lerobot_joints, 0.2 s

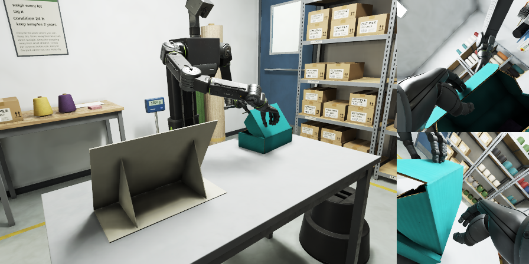R joints 64 23 -82 61 110 -48 -62, 581 -30 944, 2 14 -99, 15 98 14, 22, tips 13 22 105, 17 56 105, 3 57 106, -10 57 102, -23 58 92. L joints -10 23 -44 116 -80 -38 87, 436 49 979, 81 -15 -57, -56 10 -82, 33, tips 13 -17 105, 17 -62 105, 4 -62 105, -10 -63 102, -23 -65 92. Torso joints 844. Base. Camera 1233 -1080 1281, -71 64 -29, 68 73 -5
{"right_j1.pos": 64.5, "right_j2.pos": 23.4, "right_j3.pos": -81.7, "right_j4.pos": 61.4, "right_j5.pos": 110.3, "right_j6.pos": -48.4, "right_j7.pos": -62.5, "right_grip.pos": 28, "right_thumb_x.pos": 12.6, "right_thumb_y.pos": 21.6, "right_thumb_z.pos": 104.9, "right_index_x.pos": 17.5, "right_index_y.pos": 56.2, "right_index_z.pos": 105.4, "right_middle_x.pos": 3.2, "right_middle_y.pos": 56.9, "right_middle_z.pos": 105.5, "right_ring_x.pos": -10.4, "right_ring_y.pos": 57.0, "right_ring_z.pos": 102.3, "right_little_x.pos": -22.7, "right_little_y.pos": 58.5, "right_little_z.pos": 92.0, "left_j1.pos": -9.9, "left_j2.pos": 22.8, "left_j3.pos": -43.6, "left_j4.pos": 116.4, "left_j5.pos": -80.1, "left_j6.pos": -37.7, "left_j7.pos": 87.4, "left_grip.pos": 41, "left_thumb_x.pos": 13.1, "left_thumb_y.pos": -16.7, "left_thumb_z.pos": 104.7, "left_index_x.pos": 17.3, "left_index_y.pos": -61.8, "left_index_z.pos": 105.3, "left_middle_x.pos": 3.9, "left_middle_y.pos": -62.3, "left_middle_z.pos": 105.0, "left_ring_x.pos": -10.4, "left_ring_y.pos": -62.8, "left_ring_z.pos": 102.2, "left_little_x.pos": -22.7, "left_little_y.pos": -64.8, "left_little_z.pos": 92.1, "t1.pos": 843.6, "forward.pos": 0.0, "left.pos": 0.0, "turn_left.pos": 0.0}

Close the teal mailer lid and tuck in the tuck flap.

{"right_j1.pos": 63.1, "right_j2.pos": 24.3, "right_j3.pos": -83.8, "right_j4.pos": 66.2, "right_j5.pos": 106.9, "right_j6.pos": -43.4, "right_j7.pos": -56.6, "right_grip.pos": 28, "right_thumb_x.pos": 12.6, "right_thumb_y.pos": 21.4, "right_thumb_z.pos": 104.7, "right_index_x.pos": 17.5, "right_index_y.pos": 56.8, "right_index_z.pos": 105.5, "right_middle_x.pos": 3.2, "right_middle_y.pos": 57.0, "right_middle_z.pos": 105.7, "right_ring_x.pos": -10.4, "right_ring_y.pos": 56.6, "right_ring_z.pos": 102.3, "right_little_x.pos": -22.7, "right_little_y.pos": 58.1, "right_little_z.pos": 92.0, "left_j1.pos": -10.1, "left_j2.pos": 23.4, "left_j3.pos": -43.4, "left_j4.pos": 116.0, "left_j5.pos": -79.3, "left_j6.pos": -37.1, "left_j7.pos": 87.9, "left_grip.pos": 40, "left_thumb_x.pos": 13.2, "left_thumb_y.pos": -16.6, "left_thumb_z.pos": 104.7, "left_index_x.pos": 17.3, "left_index_y.pos": -61.9, "left_index_z.pos": 105.2, "left_middle_x.pos": 4.2, "left_middle_y.pos": -60.9, "left_middle_z.pos": 104.9, "left_ring_x.pos": -10.4, "left_ring_y.pos": -62.7, "left_ring_z.pos": 102.1, "left_little_x.pos": -22.7, "left_little_y.pos": -64.7, "left_little_z.pos": 92.2, "t1.pos": 843.5, "forward.pos": -0.1, "left.pos": 0.0, "turn_left.pos": 0.0}
